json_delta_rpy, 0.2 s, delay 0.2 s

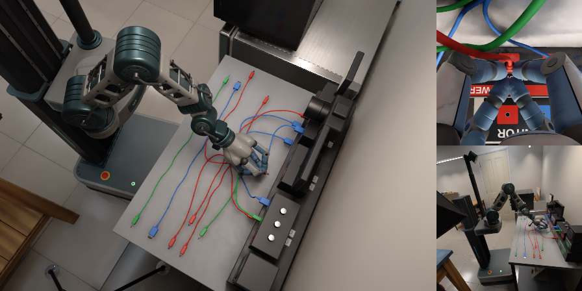R 651 -122 62, 77 -15 -62, 56 61 56, 5, tips 0 -16 155, 17 0 156, 0 8 152, -8 0 152. Base. Camera 588 -470 1035, -9 37 -93, 96 27 2

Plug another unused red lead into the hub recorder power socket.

{"arm": {"position": {"x": 6.0, "y": -1.6, "z": -4.3}, "grip": 0.00}}
